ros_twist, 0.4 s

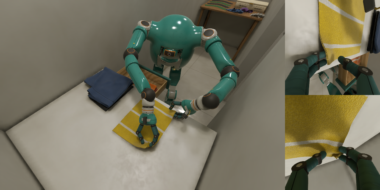R 832 -36 843, 73 16 -66, 6 95 30, 30, tips 0 -24 145, 12 23 147, -12 23 147. L 610 79 839, -16 -57 -80, -34 -73 59, 27, tips 0 23 145, 12 -21 146, -12 -21 146. Base. Camera 1078 -16 1490, -64 -13 -76, -23 97 2

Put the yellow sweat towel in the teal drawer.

right_twist: {linear: {x: -0.018, y: 0.005, z: 0.047}, angular: {x: -0.15, y: 0.00, z: 0.15}}
right_gripper: {position: 0.030}
right_thumb: {thumb_x: 0.000, thumb_y: 0.000, thumb_z: 0.000}
right_index: {index_x: 0.000, index_y: 0.000, index_z: 0.000}
right_middle: {middle_x: 0.000, middle_y: 0.000, middle_z: 0.000}
left_twist: {linear: {x: 0.017, y: 0.023, z: 0.037}, angular: {x: 0.09, y: -0.06, z: 0.00}}
left_gripper: {position: 0.027}
left_thumb: {thumb_x: 0.000, thumb_y: 0.000, thumb_z: 0.000}
left_index: {index_x: 0.000, index_y: 0.000, index_z: 0.000}
left_middle: {middle_x: 0.000, middle_y: 0.000, middle_z: 0.000}
cmd_vel: {linear: {x: 0.000, y: 0.000}, angular: {z: 0.000}}
